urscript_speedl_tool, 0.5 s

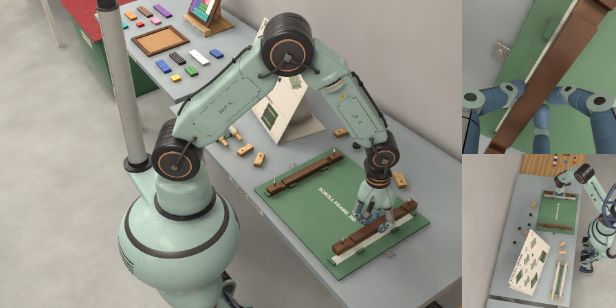R 290 985 793, 3 100 -6, -51 7 85, 21, tips 0 -24 147, 11 11 143, -12 11 143. Base. Camera 1047, -6 66 75, 100 10 0

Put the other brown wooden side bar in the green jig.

speedl(in_tool([0.006, -0.002, 0.014, 0.01, 0.00, -0.01]), a=5)
rq_move(244)
set_thumb([0.000, 0.000, 0.000])
set_index([0.000, 0.000, 0.000])
set_middle([0.000, 0.000, 0.000])
set_base([0.000, 0.000, 0.000])
